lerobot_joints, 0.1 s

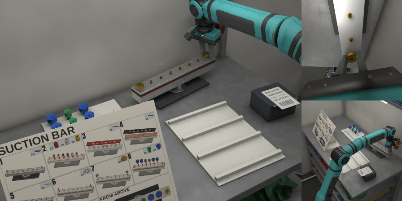R joints 7 20 74 -11 83 76, 859 -137 107, 3 -20 -98, 99 14 0, 27. Base. Camera -32 878 849, 63 -50 -59, -65 -76 -4
{"j1.pos": 6.7, "j2.pos": 19.7, "j3.pos": 74.4, "j4.pos": -11.4, "j5.pos": 82.8, "j6.pos": 76.4, "grip.pos": 25, "forward.pos": 0.0, "left.pos": 0.0, "turn_left.pos": 0.0}

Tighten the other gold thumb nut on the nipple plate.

{"j1.pos": 6.8, "j2.pos": 22.9, "j3.pos": 69.6, "j4.pos": -10.8, "j5.pos": 91.7, "j6.pos": 112.2, "grip.pos": 0, "forward.pos": -0.1, "left.pos": 0.1, "turn_left.pos": 0.0}
